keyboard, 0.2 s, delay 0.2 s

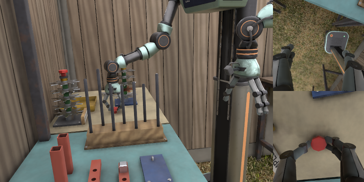R -146 392 1140, 0 100 0, 100 0 1, 35, tips 0 -27 145, 12 24 146, -12 25 146. L 337 234 666, 0 100 0, -36 0 93, 126, tips 0 75 145, 12 -74 147, -12 -74 147. Base. Camera 422, -1 25 97, 100 5 0

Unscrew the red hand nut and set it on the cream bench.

R> r2 w1 z9 thumb 0 -3 0 index 0 3 0 middle 0 3 0
